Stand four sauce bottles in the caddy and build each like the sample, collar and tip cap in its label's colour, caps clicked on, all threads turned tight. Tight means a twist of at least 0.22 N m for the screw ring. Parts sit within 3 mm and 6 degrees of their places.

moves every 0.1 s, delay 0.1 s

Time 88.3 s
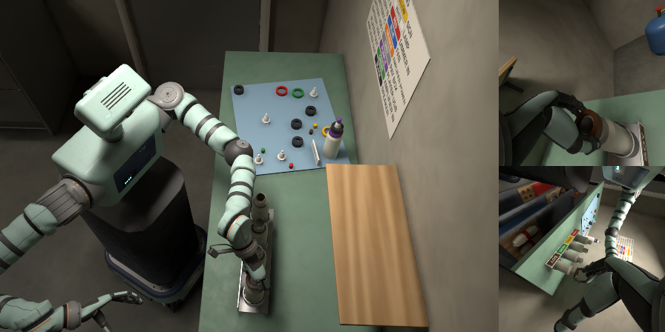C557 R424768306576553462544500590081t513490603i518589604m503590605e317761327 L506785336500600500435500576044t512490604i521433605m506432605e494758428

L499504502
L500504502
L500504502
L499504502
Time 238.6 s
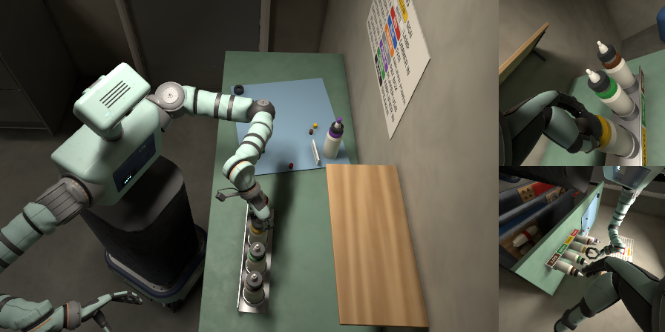C557 R424768306576553462544500590081t513490603i518589604m503590605e317760327 L510784381500600500428500569037t513488604i520439605m505438605e513756468

hold
L500499501
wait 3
Lt500483497i499506499m500509497
Lt500493499i500502499m500503499
L500500502t500501500i500499500m500499500
Lt500501500i500499500m500499500
Lt500502500i500498500m500498500
Lt500502500i500498500m500498500
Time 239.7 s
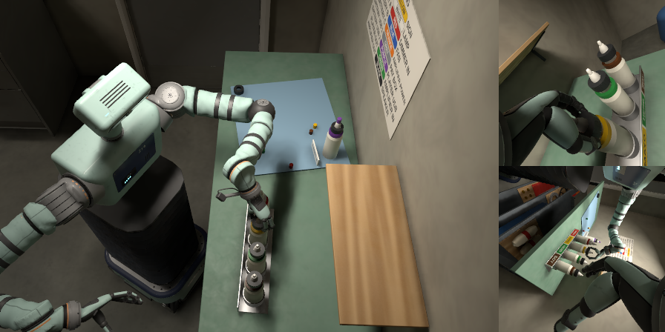C557 R424768306576553462544500590081t513490603i518589604m503590605e317760327 L510785381500600500428500569041t513491604i520437605m505437605e513756468

Lt500504500i500494500m500494500
Lt500507500i500489500m500490500
hold
Lt500502500
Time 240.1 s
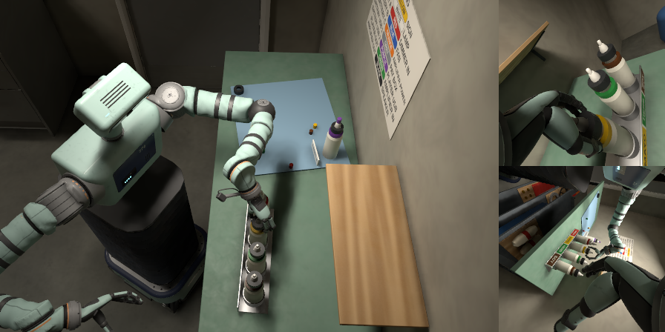C557 R424768306576553462544500590081t513490603i518589604m503590605e317760327 L510785381500600500428500569056t513496604i520427605m505428605e513756468

hold
Lm500499501
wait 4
L499497502
L499488502
L500477502
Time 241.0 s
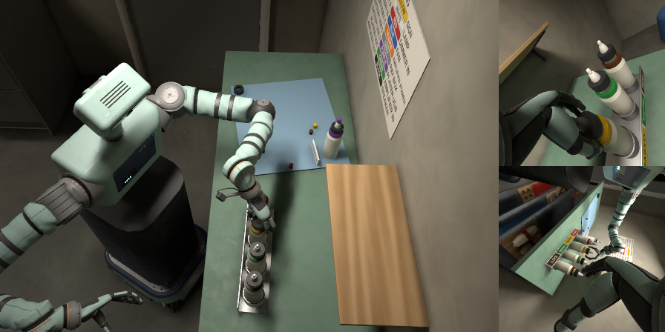C557 R424768306576553462544500590081t513490603i518589604m503590605e317760327 L510782381500600500428500569058t513496604i520425605m505425606e513755468

L500465503500506500500
L500456507500513499500
L502461520500515500500
L504471534500514500500
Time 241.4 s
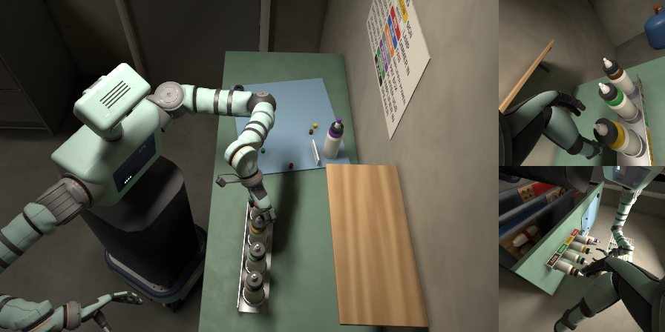C557 R424768306576553462544500590081t513490603i518589604m503590605e317760327 L511767385500600500440500580058t513496604i520425605m505425606e514747473

L505486545500514500500e500505542
L505498552500514500500e497512550
L503506555501513501500e493514555
L502512554501512501500
